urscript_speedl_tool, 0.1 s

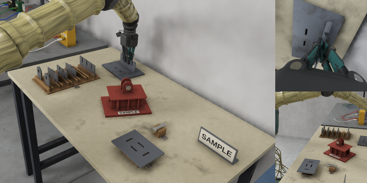R -2 650 1420, 0 100 0, 81 0 59, 6. Base. Camera 708, 4 51 86, 100 -8 0

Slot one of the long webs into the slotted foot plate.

speedl(in_tool([0.002, 0.003, 0.005, 0.00, 0.00, 0.00]), a=5)
rq_move(209)
set_base([0.000, 0.000, 0.00])
